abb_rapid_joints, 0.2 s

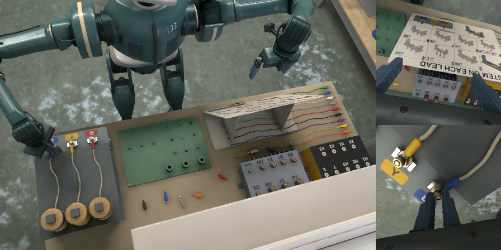R joints 31 87 -37 112 -92 90 -35, 339 -433 917, -9 1 -100, 85 -52 -8, 12. L joints 150 71 -115 111 -61 113 -138, 330 349 1182, 0 0 -100, 0 100 0, 110. Torso joints 390. Base. Camera 763 -141 1987, -35 20 -92, 25 96 11
T_ROB_R: MoveAbsJ [31.3,87.4,-37.4,112.4,-91.8,90.0,-34.9], vmax, fine, tool0;
T_ROB_R: g_MoveTo 12.4;
T_ROB_L: MoveAbsJ [150.1,71.4,-115.1,111.1,-60.7,113.3,-138.2], vmax, fine, tool0;
T_ROB_L: g_MoveTo 110.0;
Set_torso [390.2];
Set_base [0.0,0.0,0.0];

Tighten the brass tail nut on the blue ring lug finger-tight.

T_ROB_R: MoveAbsJ [31.0,87.5,-37.2,112.6,-92.0,89.8,-7.2], vmax, fine, tool0;
T_ROB_R: g_MoveTo 7.6;
